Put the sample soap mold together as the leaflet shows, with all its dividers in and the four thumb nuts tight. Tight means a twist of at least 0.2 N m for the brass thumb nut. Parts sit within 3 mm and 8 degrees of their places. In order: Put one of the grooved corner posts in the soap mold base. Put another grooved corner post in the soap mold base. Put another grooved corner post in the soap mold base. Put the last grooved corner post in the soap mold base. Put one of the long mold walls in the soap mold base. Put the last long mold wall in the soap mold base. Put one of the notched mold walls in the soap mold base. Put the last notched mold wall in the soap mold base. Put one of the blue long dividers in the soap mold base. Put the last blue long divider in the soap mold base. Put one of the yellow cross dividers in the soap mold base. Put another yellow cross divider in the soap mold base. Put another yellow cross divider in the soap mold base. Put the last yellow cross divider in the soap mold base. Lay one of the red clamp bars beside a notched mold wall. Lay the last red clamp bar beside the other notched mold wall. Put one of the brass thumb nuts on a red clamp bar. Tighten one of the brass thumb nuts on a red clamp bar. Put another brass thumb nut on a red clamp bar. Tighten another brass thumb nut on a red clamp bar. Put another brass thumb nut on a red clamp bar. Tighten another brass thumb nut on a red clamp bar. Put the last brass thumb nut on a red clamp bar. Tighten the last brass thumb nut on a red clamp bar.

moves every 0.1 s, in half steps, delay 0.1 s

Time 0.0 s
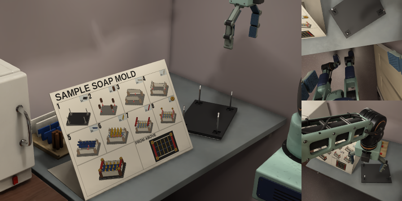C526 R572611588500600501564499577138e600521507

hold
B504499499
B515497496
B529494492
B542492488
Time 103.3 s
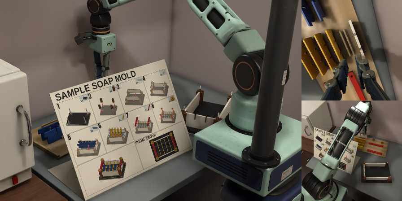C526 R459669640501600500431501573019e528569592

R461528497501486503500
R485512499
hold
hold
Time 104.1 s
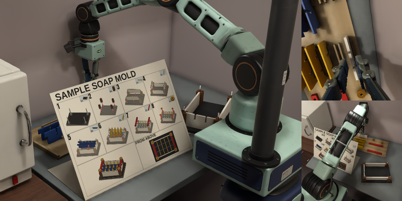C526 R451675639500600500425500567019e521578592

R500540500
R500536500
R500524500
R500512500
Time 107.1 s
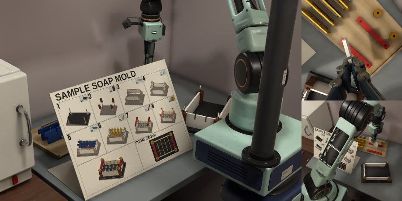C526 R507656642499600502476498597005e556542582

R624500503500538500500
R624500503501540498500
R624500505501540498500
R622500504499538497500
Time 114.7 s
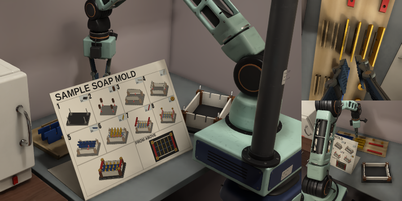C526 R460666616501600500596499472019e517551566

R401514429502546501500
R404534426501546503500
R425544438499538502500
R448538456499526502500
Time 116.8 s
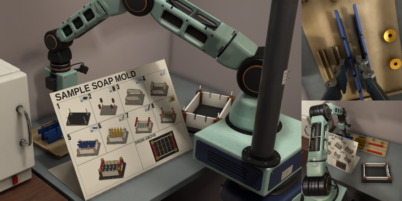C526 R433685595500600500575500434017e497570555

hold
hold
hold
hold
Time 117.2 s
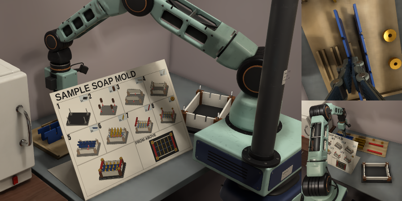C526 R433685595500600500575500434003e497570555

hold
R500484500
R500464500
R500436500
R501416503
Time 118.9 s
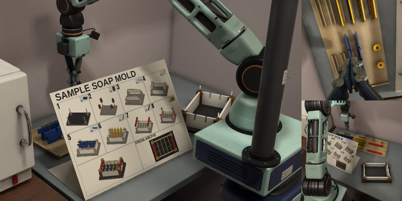C526 R442659603499600500577501436004e508554555

R459568465500504500500
R454564461500504500500
R465548470
R483528485
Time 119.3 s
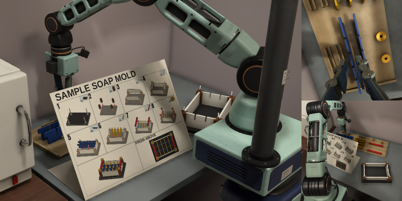C526 R433673595500600500575500434018e501563553

R494510495
hold
hold
hold
R502508501500502500500
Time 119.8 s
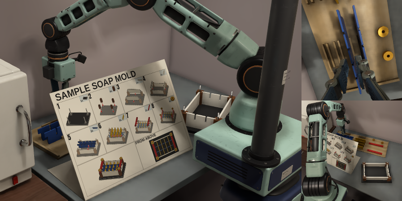C526 R432675594500600500575500434018e499565553

R502520501
R500534500
R500540500
R500534500
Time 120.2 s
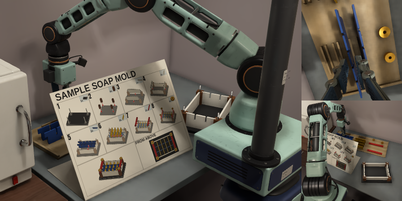C526 R432679594500600500575500434018e498567553

R500524500
hold
hold
R500500500
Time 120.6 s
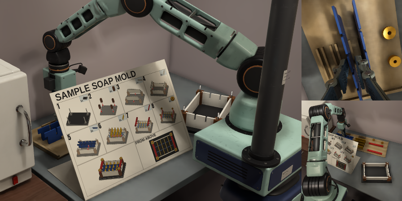C526 R432685594500600500575500434018e496570554

R500500500500500500482
hold
hold
hold
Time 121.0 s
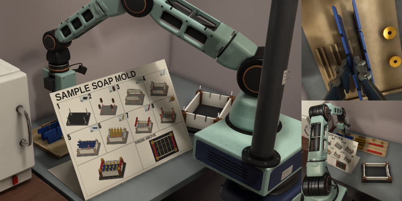C526 R432685594500600500575500434004e496570554

hold
hold
R500500500
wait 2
R500484500
R500464500
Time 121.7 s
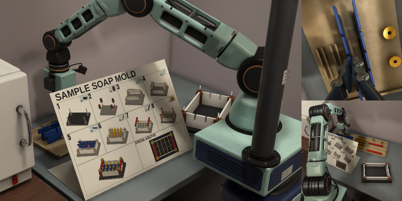C526 R432685594500600500575500434003e496570554

R500436500
R502416501
R511408510500498500500
R526414521
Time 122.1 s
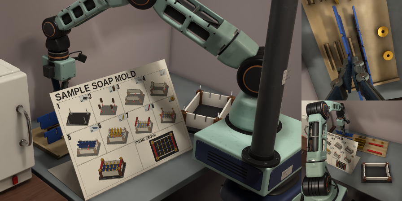C526 R432672594499600500575501434003e500563552

R549436541498496499500
R569462559498494499500
R586484571498492499500
R594494573501492498500
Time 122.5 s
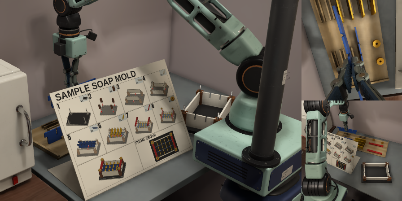C526 R442658603499600500577501436003e508554555

R597500572501492498500
R598500568501492498500
R604500566500492500500
R605500563500492500500
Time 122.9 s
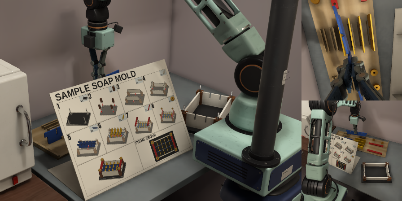C526 R463657619500600500581501441003e518548562

R606500556501492498500
R608498553501492498500
R611498546500492500500
R616500539500492500500
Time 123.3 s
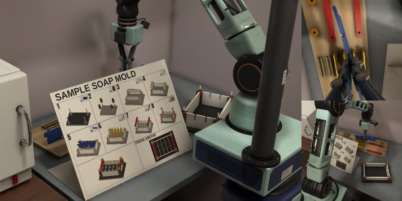C526 R487657632499600500584501446003e528543567

R619500529501492498500
R618500518501492498500
R622500504501492498500
R621500491498492499500
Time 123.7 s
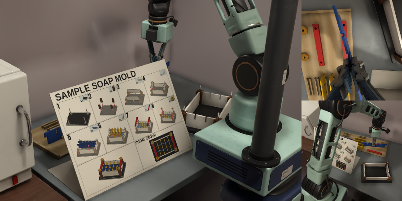C526 R513657639499600501588501452003e540538570

R616498475498492499500
R610498459501492498500
R598498447501492498500
R584500444498492499500
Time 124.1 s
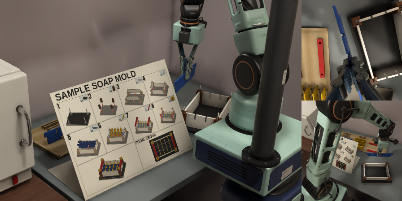C526 R539657634499600501591501458003e552532566

R555506457
R530516474499498497500
R511534490
R504550497
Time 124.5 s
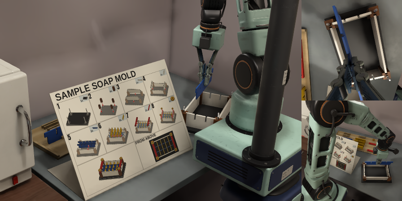C526 R552658625499600501592501461003e558528561

R500548500
R500534500
R500516500
hold
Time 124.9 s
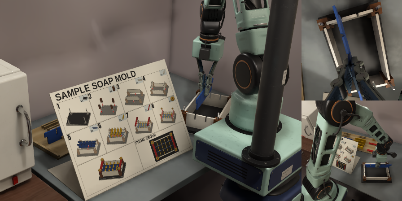C526 R553668624500600500592500461003e556531567

hold
hold
R498500499
R498500499499500502500
R498500499
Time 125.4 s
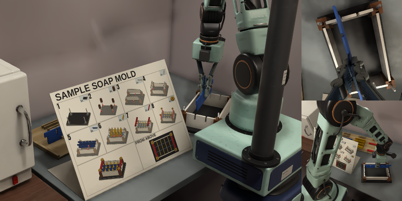C526 R553669624500600501592500461003e556532567

hold
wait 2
R497502496
R497504492
R496504489
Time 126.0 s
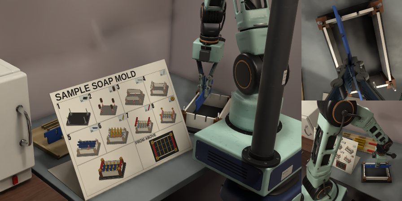C526 R552669624499600500592501461003e556532567

R497504492499500497500
R499508497
R500512500
R500512500
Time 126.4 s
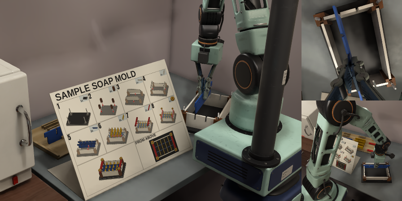C526 R552670622500600500592500461003e555532567

R501510498
R500510500
R500512500
R500512500
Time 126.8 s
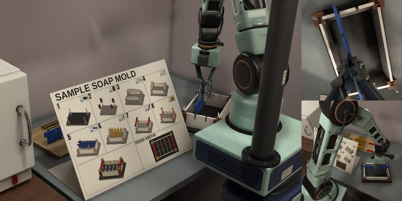C526 R552673622500600500592500461003e555533569

R500510500
R500510500
R500512500
R500512500
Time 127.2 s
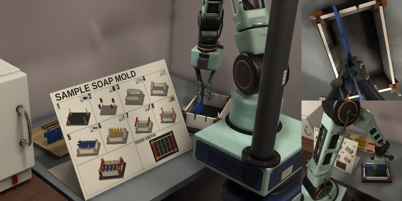C526 R552675622500600500592500461003e554534571

R500510500
R500510500
R500510500
R500512500
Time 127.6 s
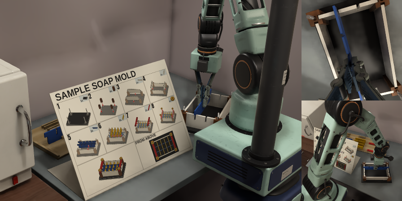C526 R552678622500600500592500461003e554535573

R500512500
R500510500
R500510500
R500510500
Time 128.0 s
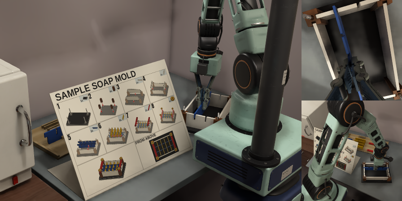C526 R552680622500600500592500461003e554537575

R500510500
R500512500
R500510500
R500500500
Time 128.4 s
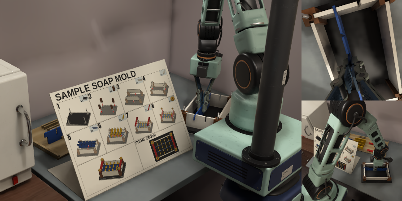C526 R552682622500600500592500461003e553538576

hold
hold
hold
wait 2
R500500500500500500514
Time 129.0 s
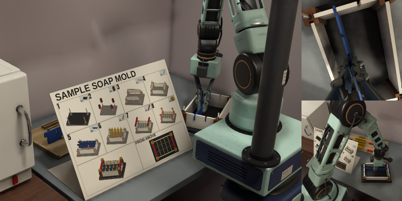C526 R552682622500600500592500461003e553538576

R500500500499500502508
hold
hold
R500496500
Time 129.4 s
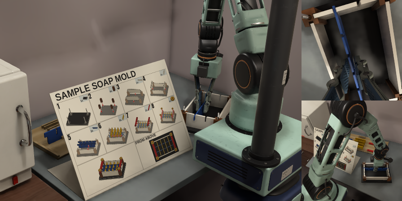C526 R552682622500600500592500461014e554538576

R498480499501500498500
R497460501501500498504
R497438505
R493428514
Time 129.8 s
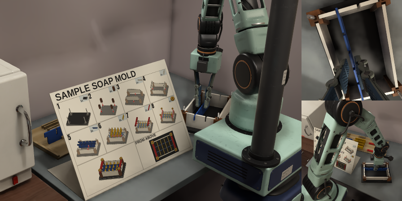C526 R551676623500600500592500461018e554535573

R475446535500504500500
R450470550500506500500
R415490540498508499500
R386498517500508500500
